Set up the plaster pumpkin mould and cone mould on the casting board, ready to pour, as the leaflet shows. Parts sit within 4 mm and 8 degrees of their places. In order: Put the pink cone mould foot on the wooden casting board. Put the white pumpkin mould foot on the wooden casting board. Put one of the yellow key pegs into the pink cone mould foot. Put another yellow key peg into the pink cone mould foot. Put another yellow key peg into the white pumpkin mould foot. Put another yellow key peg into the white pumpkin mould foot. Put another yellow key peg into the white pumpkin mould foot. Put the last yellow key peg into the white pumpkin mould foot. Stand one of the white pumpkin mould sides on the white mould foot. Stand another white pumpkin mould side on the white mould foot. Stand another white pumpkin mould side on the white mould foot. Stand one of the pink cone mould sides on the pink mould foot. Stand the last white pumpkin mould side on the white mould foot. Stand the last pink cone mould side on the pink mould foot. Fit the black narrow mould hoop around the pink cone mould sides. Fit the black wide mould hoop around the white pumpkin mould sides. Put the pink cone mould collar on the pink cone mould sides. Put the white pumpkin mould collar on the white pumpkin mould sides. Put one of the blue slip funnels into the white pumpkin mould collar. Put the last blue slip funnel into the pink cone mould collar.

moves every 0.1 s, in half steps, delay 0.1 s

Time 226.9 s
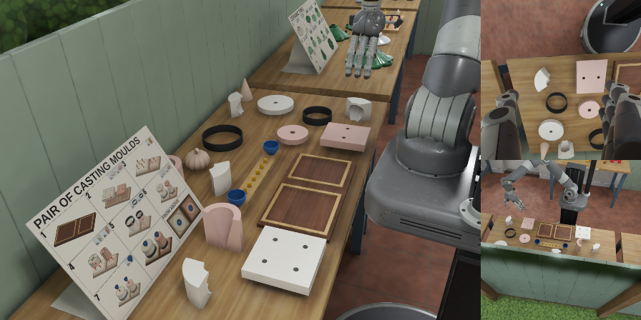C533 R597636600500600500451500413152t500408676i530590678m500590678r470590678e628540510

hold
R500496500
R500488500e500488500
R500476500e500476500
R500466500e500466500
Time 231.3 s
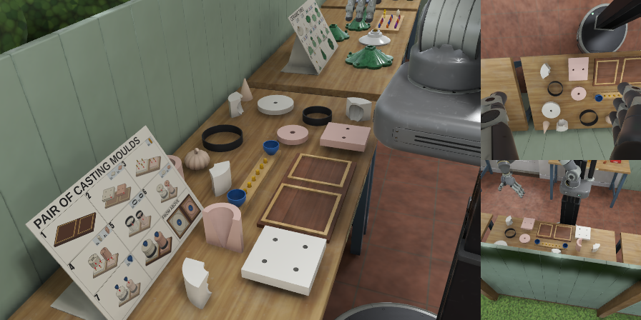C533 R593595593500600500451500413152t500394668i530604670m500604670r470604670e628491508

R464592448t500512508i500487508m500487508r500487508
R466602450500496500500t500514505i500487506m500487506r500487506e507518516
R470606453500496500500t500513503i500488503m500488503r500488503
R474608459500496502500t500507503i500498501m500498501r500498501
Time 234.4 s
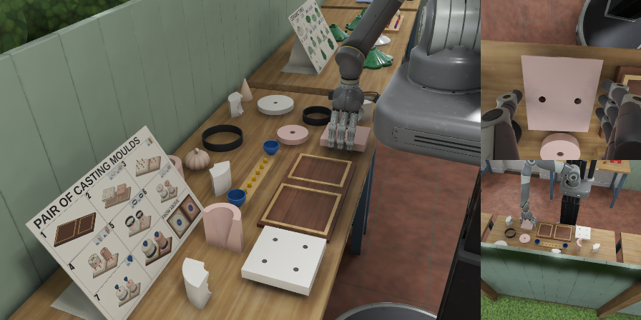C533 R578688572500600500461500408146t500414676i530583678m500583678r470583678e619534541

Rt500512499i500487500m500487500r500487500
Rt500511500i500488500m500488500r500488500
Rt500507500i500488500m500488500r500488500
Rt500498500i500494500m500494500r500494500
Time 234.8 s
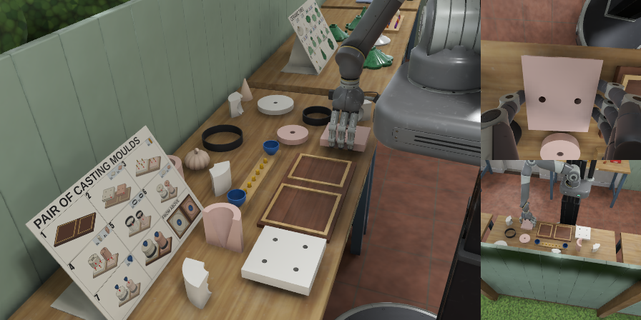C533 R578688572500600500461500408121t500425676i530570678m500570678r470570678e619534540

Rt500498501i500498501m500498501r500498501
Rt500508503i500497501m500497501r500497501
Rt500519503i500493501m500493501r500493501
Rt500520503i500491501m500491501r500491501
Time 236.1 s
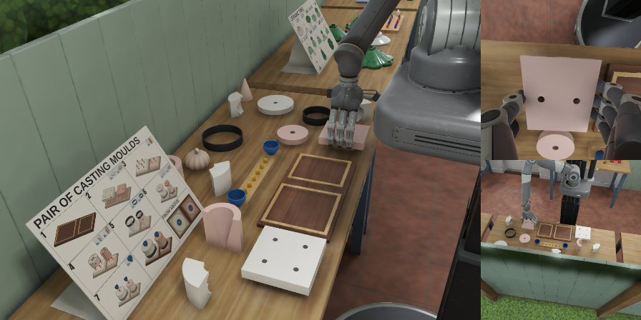C533 R574683565499600500461500408119t500425676i530567678m500567678r470567678e615528539

R442484415498500498500e438468495
R442492413e430476497
R442496411e428482497
R442502411e430494499
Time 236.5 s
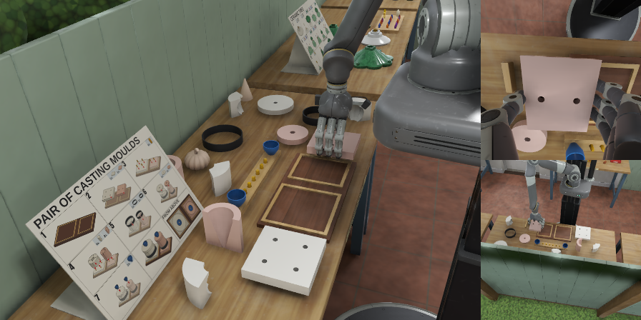C533 R561682546500600500461500408119t500425676i530567678m500567678r470567678e600522538

R444508415e434506501
R453514430e454516506
R470518453e468524507
R485514473
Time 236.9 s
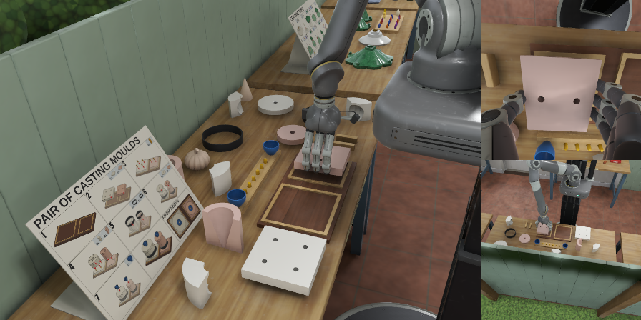C533 R551685531501600500460500408119t500425676i530567678m500567678r470567678e589525539

R494504490
hold
hold
hold
hold
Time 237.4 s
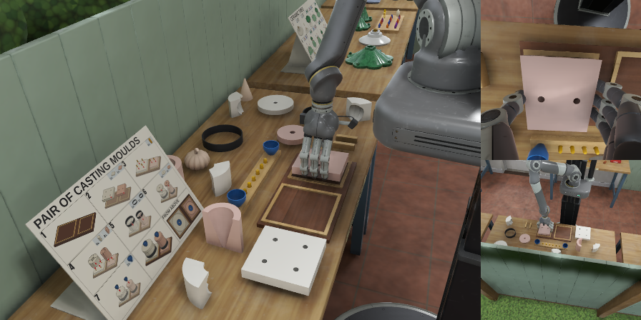C533 R550686530500600499460500408119t500425676i530567678m500567678r470567678e588526540

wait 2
R500500500
R498504500
R498506498502500502500
R500506498
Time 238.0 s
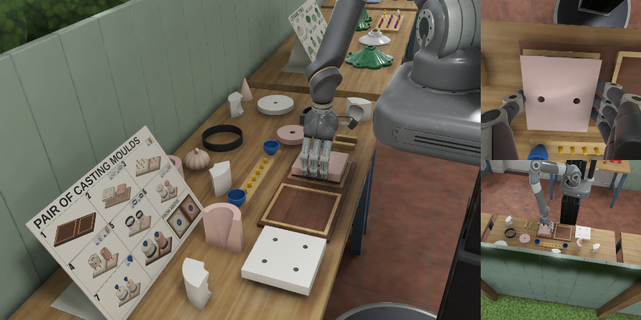C533 R550687530500600500461500408119t500425676i530567678m500567678r470567678e588528540

R502506500
R500508500
R498508498
R500508500
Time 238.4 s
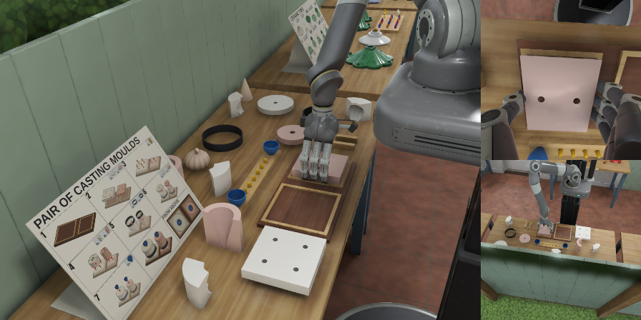C533 R550690530499600500461500408119t500425676i530567678m500567678r470567678e588530541

R500504500
R500496500
hold
hold
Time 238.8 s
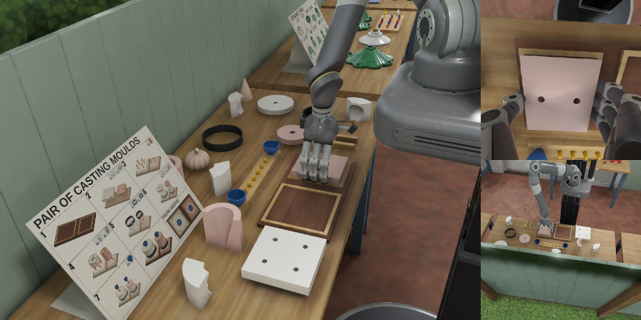C533 R550690530500600500460500408119t500425676i530567678m500567678r470567678e588530541

hold
hold
hold
R500502500t500512502i500493501m500493501r500493501
Rt500501500i500499500m500499500r500499500
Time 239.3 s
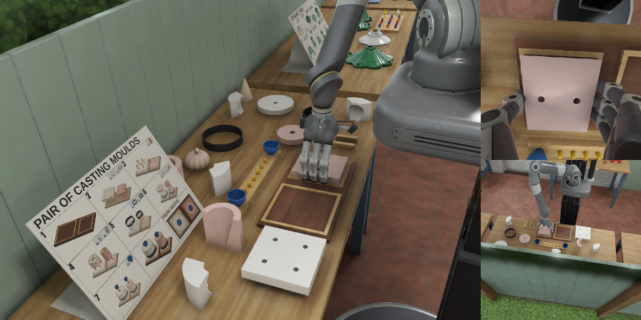C533 R550690530499600500461500408119t500425676i530567678m500567678r470567678e588530541

Rt500499500i500501500m500501500r500501500
Rt500498500i500503500m500503500r500503500
Rt500497500i500504500m500504500r500504500
Rt500494500i500508500m500508500r500508500
Rt500491500i500511500m500511500r500513500
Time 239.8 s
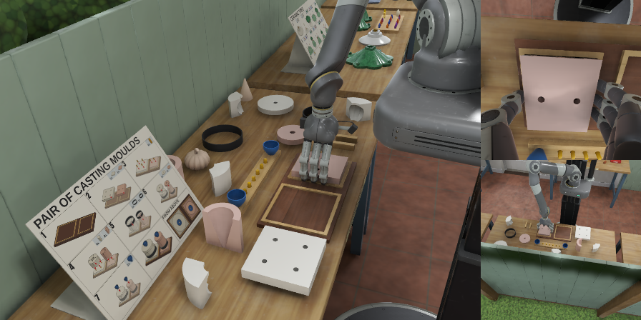C533 R550690530499600500461500408129t500420676i530572678m500572678r470572678e588530541

Rt500494500i500513500m500513500
Rt500499500i500507500m500506500r500505500
Ri500501500m500501500
R500496500t500499500i500501500m500501500r500502500
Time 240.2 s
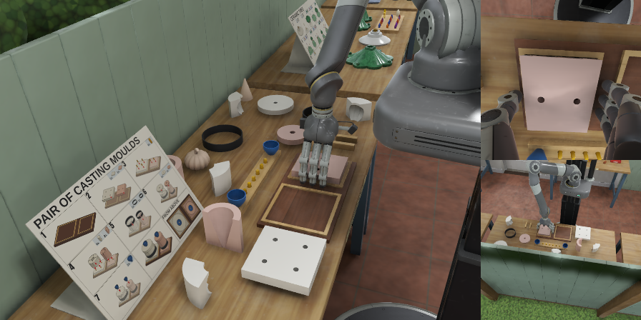C533 R550690530499600500461500408145t500415676i530584678m500583678r470582678e588530541

R500482500t500490499i500509499m500509499r500509499
R498464494t500482494i500518494m500518494r500518494
R491456472
R480456447i500508496
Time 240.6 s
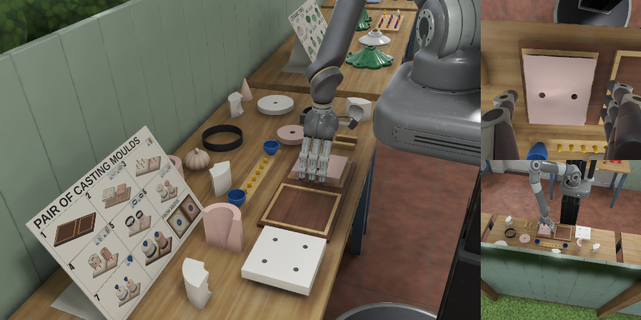C533 R549684527499600500460500408152t500402672i530598674m500597674r470597674e587524539

R468464418e480480489
R463472398e470496495
R459478390e454506496
R459482388e444514495
